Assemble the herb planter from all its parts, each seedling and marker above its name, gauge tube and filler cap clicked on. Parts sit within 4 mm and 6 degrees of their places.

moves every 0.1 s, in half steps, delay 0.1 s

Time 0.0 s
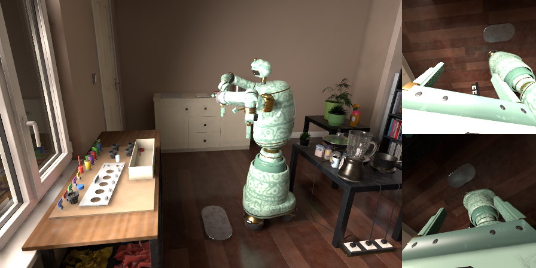C520 R549627723500600500517500599110e565564793 L573620589500600499518500598110e541580652

hold
B500502502
B501507508
R501500498 L501500498 B502514516
B502521525
B502528533
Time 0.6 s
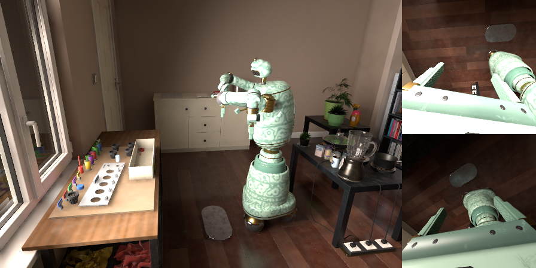C520 R548627716500600500514500599110e563564788 L576620583500600499515501599110e541580647

B503534539
R503498499 B503540546
B503545551
B503550557
B504554562
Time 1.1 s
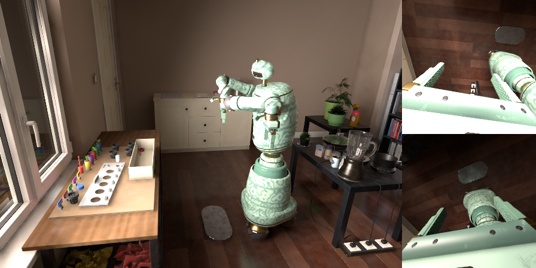C520 R546627677500600500497500600110e549564754 L597620551500600499498501600110e551580611

B504556565
B503559567
B503560569
B503561570
B503560569
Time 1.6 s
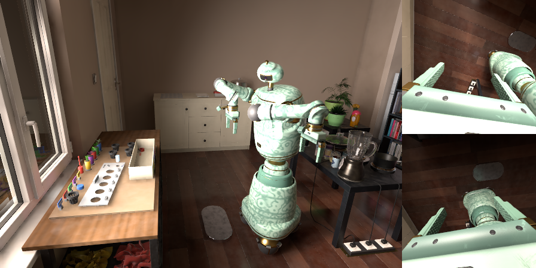C520 R556627620500600500471500596110e539564697 L637620511500600500472500596110e576579559

B503559568
B504556565
B504554562
B503550558
B503545552
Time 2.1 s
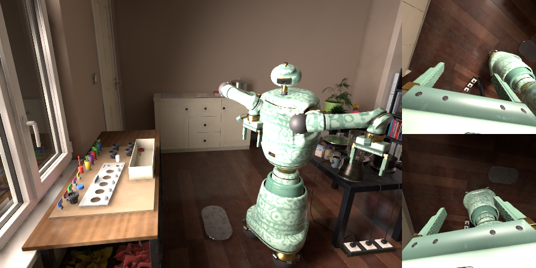C520 R579627569500600500449500586110e544564638 L684620483500600500449500586110e614579514

B503540546
B503534540
B502529533
B502522525
B502515517
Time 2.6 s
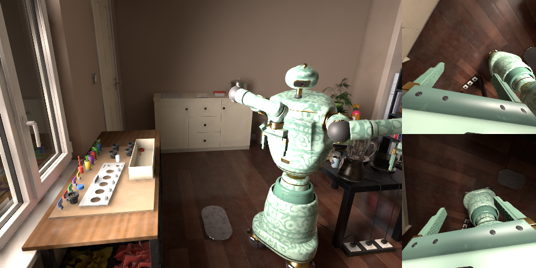C520 R600627541500600500436500577110e555564601 L717620472500600500437500577110e646579490

B501508509
hold
hold
hold
hold
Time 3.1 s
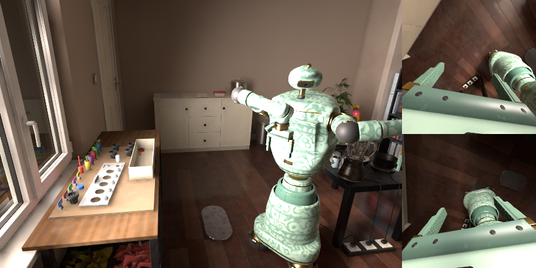C520 R603627537500600500434500575110e558564593 L722620471500600500435500576110e652579486

hold
hold
B501500500
B502500500
B503499501
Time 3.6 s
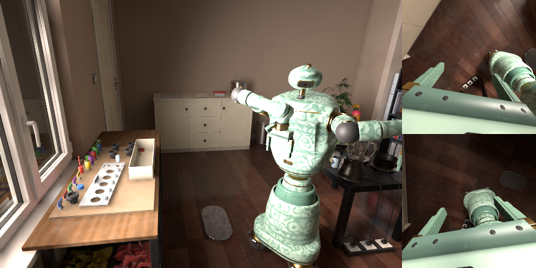C520 R603627537500600500434500575110e558564593 L722620471500600500435500576110e652580486

B504499501
B505499501
B506499501
B508498502
B509498502
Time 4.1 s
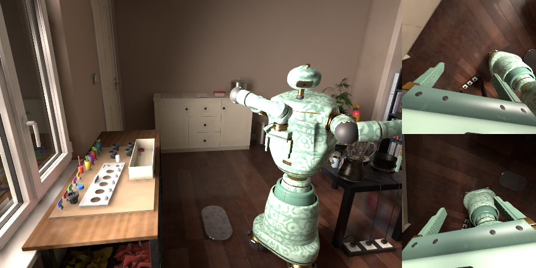C520 R601627535500600500434500575110e556564592 L720620470500600500435500576110e650580484

B509498502
B510498502
B511498502
B512498502
B513498502
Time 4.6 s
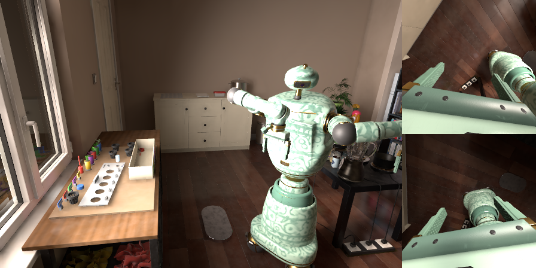C520 R597627532500600500433500574110e552564588 L716620467500600500434500575110e647580482

B515497503
B515497503
B516497503
B517497503
B518496504
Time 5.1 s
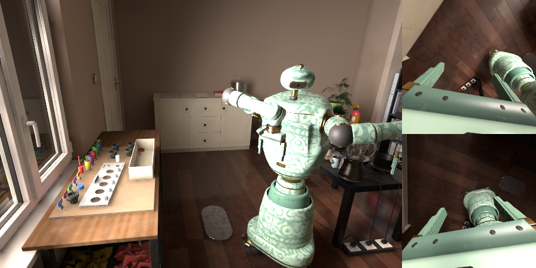C520 R590627527500600500432500574110e545564583 L710620464500600500433500574110e641580477

B518496504
B519496504
B520496504
B521496504
B521496504
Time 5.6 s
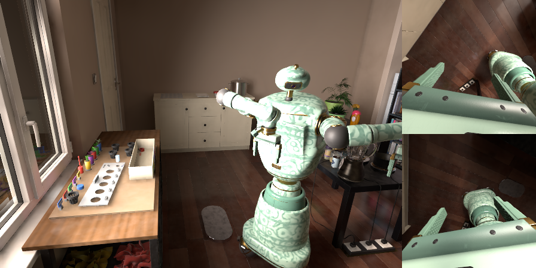C520 R582627520500600500431500573110e536564576 L703620459500600500432500573110e634580472

B521496504
B522496505
B523496505
B524495505
B525495505
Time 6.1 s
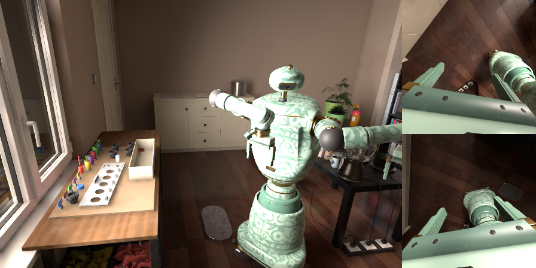C520 R573627512500600500430500571110e526564568 L695620453500600500431500572110e626580465

B525495505
B525495505
B525495505
B526495505
B526495505
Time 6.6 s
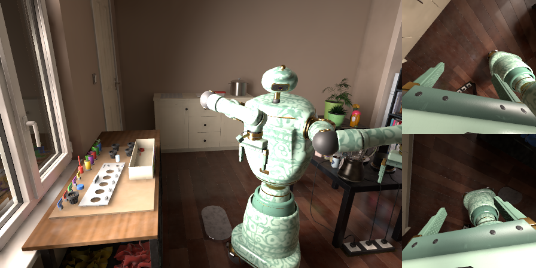C520 R563627504500600500429500570110e515564558 L686620447500600500429500571110e617580457

B526495505
B527495505
B528495506
B527495506
B527495505
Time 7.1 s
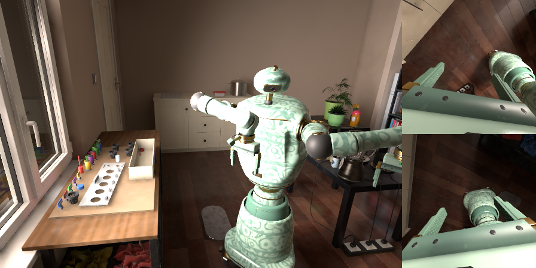C520 R552627494500600500427500569110e503564547 L677620440501600500428500569110e607580449

B528495505
B528494506
B527494506
B527495505
B527495505
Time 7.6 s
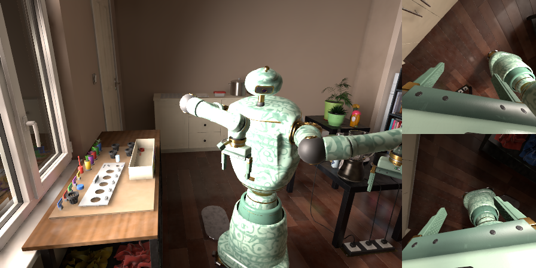C520 R541627484500600500426500567110e491564536 L667620432501600500426500568110e597580440

B527495506
B527495506
B527495505
B527495505
B526495505
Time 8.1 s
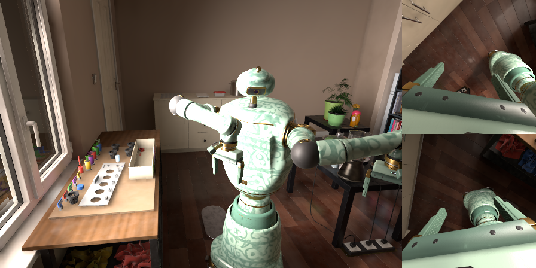C520 R531627474500600500424500565110e480564525 L658620425500600500425500566110e588580431

B526495505
B525495505
B525495505
B525495505
B525495505
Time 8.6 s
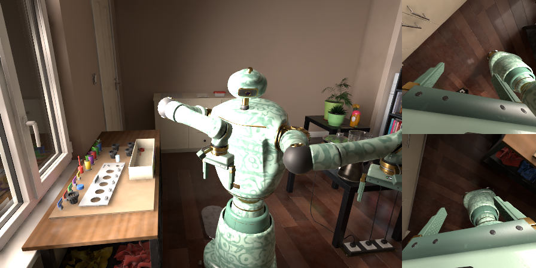C520 R522627464500600500423500564110e469564514 L649620417500600500424500565110e579580422

B523495505
B523496505
B522496505
B522496504
B522496504
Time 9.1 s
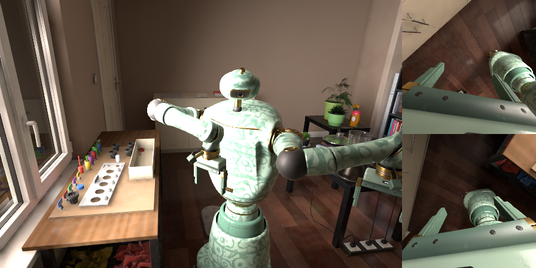C520 R513627455500600500422500563110e460564504 L642620411500600500423500563110e571580414

B521496504
B520496504
B519496504
B518496504
B517496504
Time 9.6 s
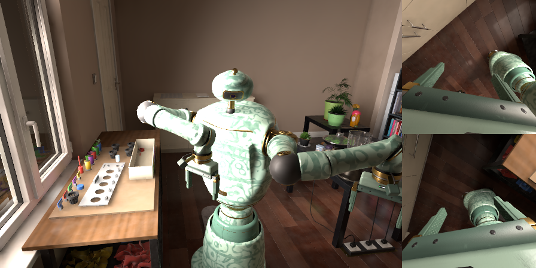C520 R506627447500600500421500561110e452564495 L635620405500600500422500562110e564580406

B517497503
B516497503
B515497503
B514497503
B513498502
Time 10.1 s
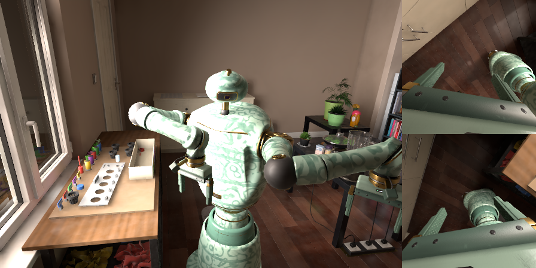C520 R500627440500600500420500560110e445564487 L630620400501600500421500561110e559580401

B512498502
B511498502
B510498503
B510498502
B509498502
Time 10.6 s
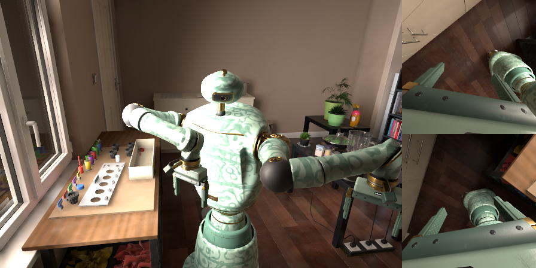C520 R496627436500600500420500560110e441564482 L626620396501600500420500560110e555580396

B507498501
B506499501
B505499501
B504499501
B503499501
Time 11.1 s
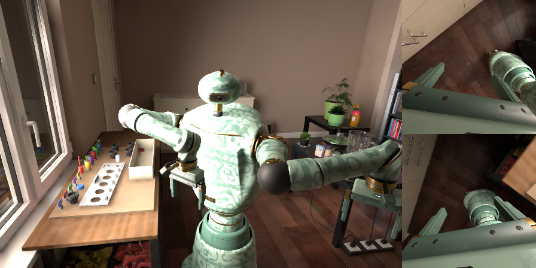C520 R494627433500600500419500559110e438564479 L624620394500600500420500560110e553580394

hold
B501500500
hold
hold
hold
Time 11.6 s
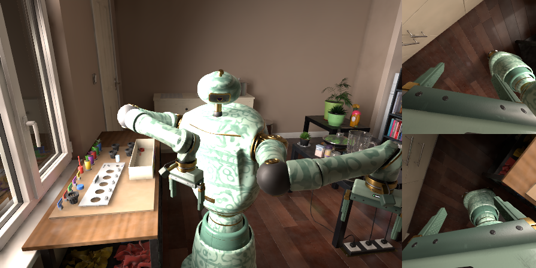C520 R493627432500600500419500559110e437564478 L624620394501600500420500560110e552580393

hold
B501499500
B504496500
B508492501
B510491501
B507493500
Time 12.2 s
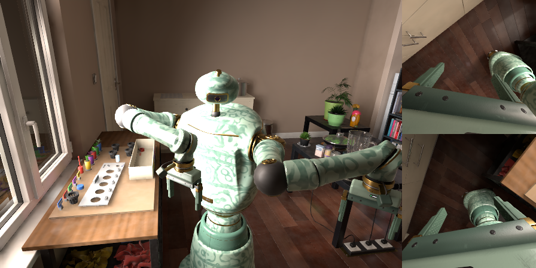C520 R490627432500600500419500559110e435564478 L621620394500600500420500560110e550580393

hold
hold
hold
hold
hold
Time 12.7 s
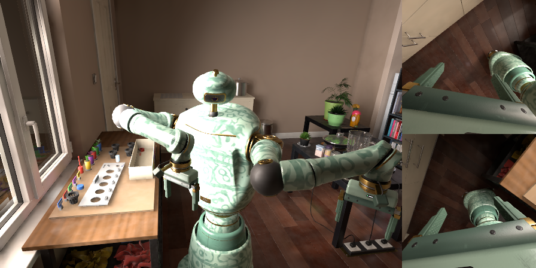C520 R489627432500600500419500559110e433564477 L619620393500600500420500560110e548580393

hold
hold
hold
R503500503501500498500
R508500509504502495500
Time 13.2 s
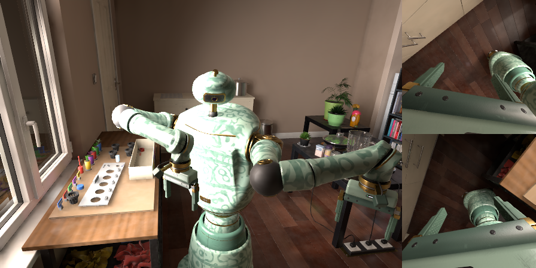C520 R489627432500600500419500559110e433564477 L619620393501600500420500560110e548580393

R514502515506504489500
R519502519509506484500
R524502523513508481500
R529500528514508475500
R533496534518510472500e477530505
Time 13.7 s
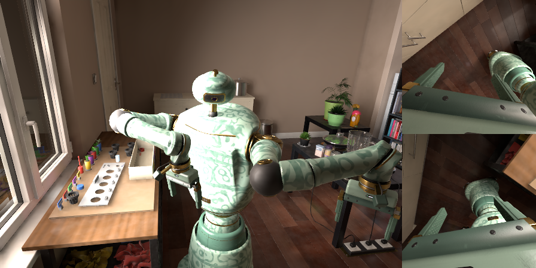C520 R494628437514599508423505563110e430568477 L619620393500600500420500560110e548580392

R536492539521512467500e477534505
R541486543525512464500e472546508
R540478545528514461500e472552510
R540468545531516458500e470556513
R536458545536518455500e469562517
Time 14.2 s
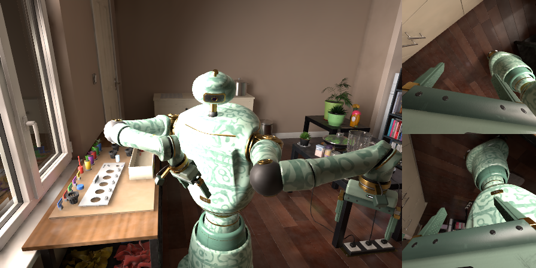C520 R504624448547585526435513575110e423579479 L619620393500600500420500560110e548579393

R529450545541518452500e467570523
R522440543544518451500e468574527
R511430537547518448500e470578534
R498422533551518447500
R482416528556518445500
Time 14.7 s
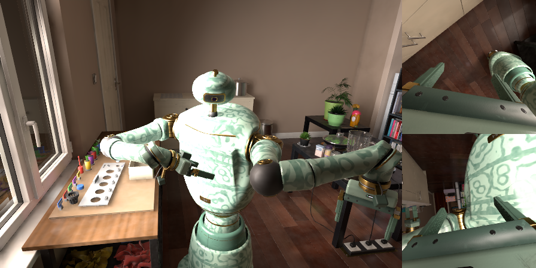C520 R509607459582540541454505589110e414597486 L619620393500600500420500560110e548579393

R465412522559516444500
R446412516561514442500
R427416510564510441500
R408424503564508441500
R391432500565506437500e498582588
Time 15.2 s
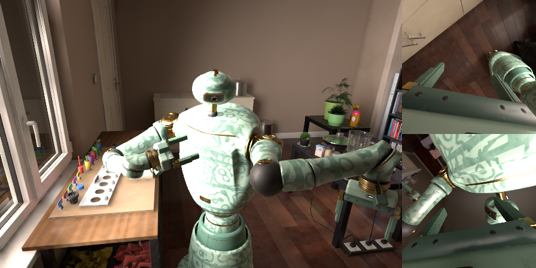C520 R495584463590471532461473588110e408620502 L619620393500600500420500560110e548579393

R376446499565500437500e505580594
R364462497565496437500e507566601
R355478498566494435500e510554609
R350496501564490433500e515544614
R347512504562488432500e519532616
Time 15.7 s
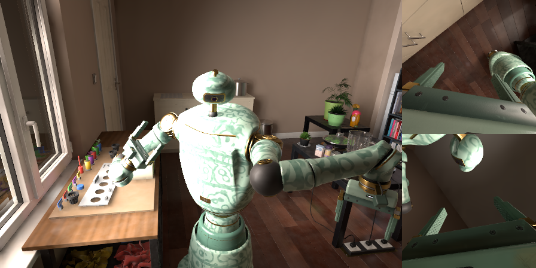C520 R459574462557418495438453563110e408637528 L619620393500600500420500560110e548579393

R350528507559484431500e519518616
R357540512555482430500e520504612
R368552515551480428500e521490608
R381562517549478428500e520476604
R395568518545476427500e517464596
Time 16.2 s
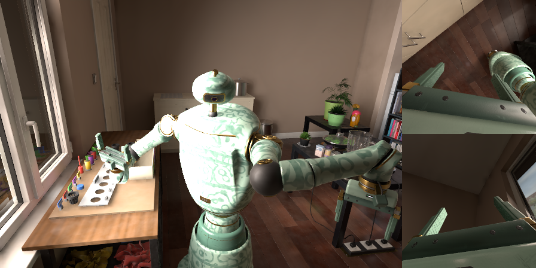C520 R420584464505413451406479528110e412640560 L619620393500600500420500560110e548579393

R412574517542476423500e513452587
R428582514541474421500e508442577
R448586512540474423500e506436565
R467590504541476427500e500432551
R487594494549478440500e494428538
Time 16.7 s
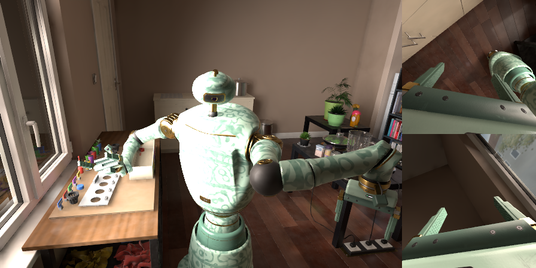C520 R400606467471451418409540508110e415625583 L619620393500600500420500560110e548580393

R503590484558478471500e494442525
R510574482559476505500e497462516
R506554489553476530500e501478511
R500544500548476545500e501482509
R494542511546474553500e504488508
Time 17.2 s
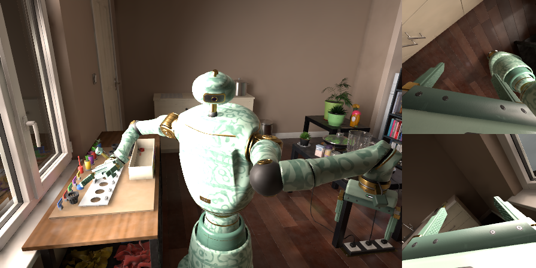C520 R400626464486500401409539512110e414613589 L619620393501600500420500560110e548580392

R489542520544472552500e506496508
R482538530542472552500e506494508
R479536539541472549500e504490508
R477536549539472547500e506492508
R475532557540470545500
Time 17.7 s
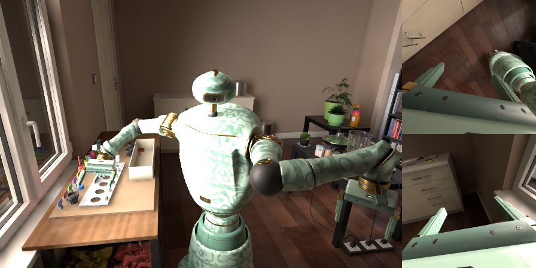C520 R396637472503536407401489492110e416611592 L619620393500600500420500560110e548580393

R473526563537470540500
R469522570536472537500
R463518579535474533500
R458512587535480526500
R450506599534492520500
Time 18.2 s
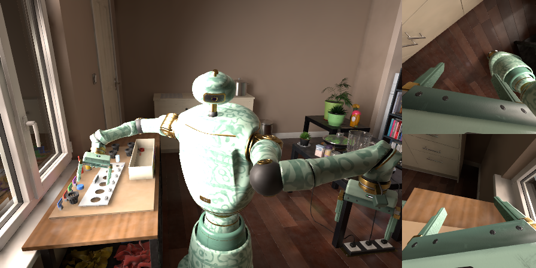C520 R387643491508566426416464459110e418610594 L619620393500600500420500560110e548580393

R436502618532510513500
R425496637527536501500
R423492656520560490500
R432490661514576484500
R448492651506582483500e554514528
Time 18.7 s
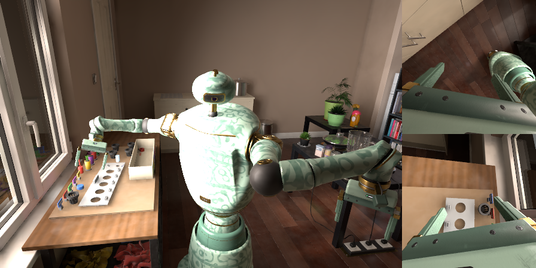C520 R368642527489583445407471476110e427613601 L619620393500600500420500560110e548580393

R462494641501580484500e553518524
R473494632497576484500e548512520
R484494625494572485500e548506520
R493494616494566487500e543504516
R498494607493562489500e538504513
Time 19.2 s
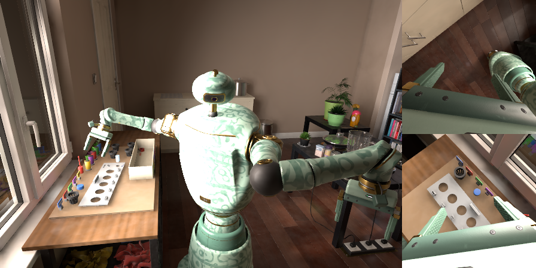C520 R360640564467585459411486543110e442616608 L619620393500600500420500560110e548580392

R505496601494558492500e539506511
R510494590494552492500e537504510
R512494580494546494500e531502508
R512494571496540494500e529500508
R513496561497534497500e523500506
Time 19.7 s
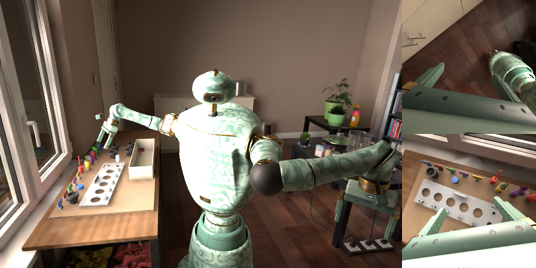C520 R362638589457586473441496581110e452617611 L619620393501600500420500560110e548580393

R513496549497526497500e520500504
R510496539497522497500e512502502
R507496530498516499500
R504498518498510499500
hold
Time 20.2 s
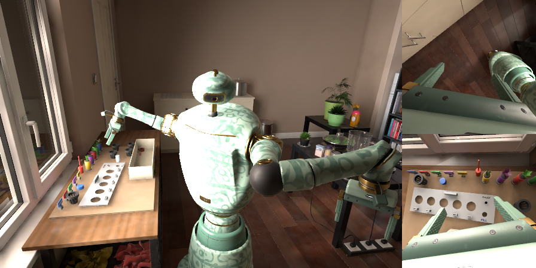C520 R365637600454587480460500592110e456617612 L619620393501600500420500560110e548580393

R502500501
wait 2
R496498499
R476498496
R449500494500500500490
R429512491
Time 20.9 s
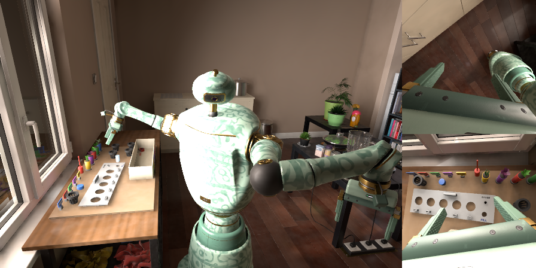C520 R363637600454587480460500592110e455616612 L619620393500600500420500560110e548580393

R419524490502500501462
R413532488
R413534488499500502464
R415536489
R417540489
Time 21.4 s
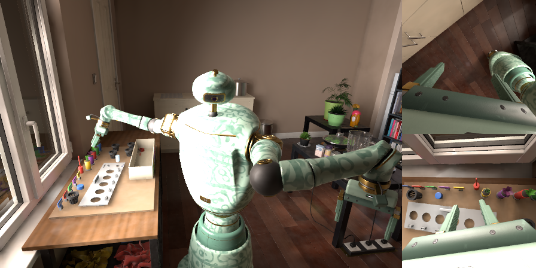C520 R341644597455587480460501592034e436614606 L619620393500600500420500560110e548580393

R417544489
R422542489
R435538491
R457530496
R478514501
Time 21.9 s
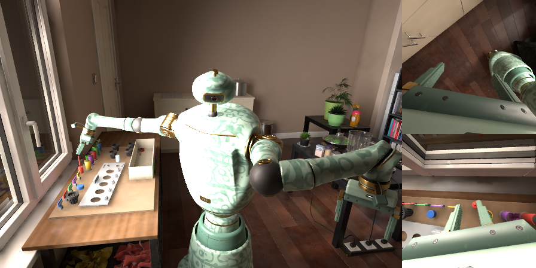C520 R320655594455587479460501592034e416609593 L619620393500600500420500560110e548580393

R493504502
R499500502502500501500
hold
R499502502500500500497
R501518509500502500500
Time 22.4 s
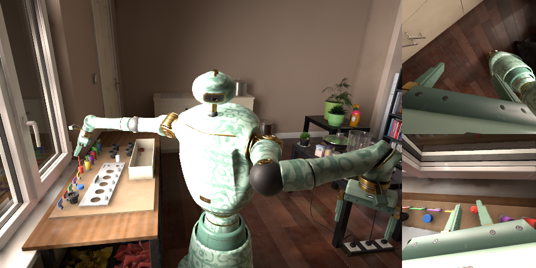C520 R317657594454587480460500592034e413607590 L619620393501600500420500560110e548580393

R501534515501502503497
R501546511
R501548504500500500500
R499540502
R499528502
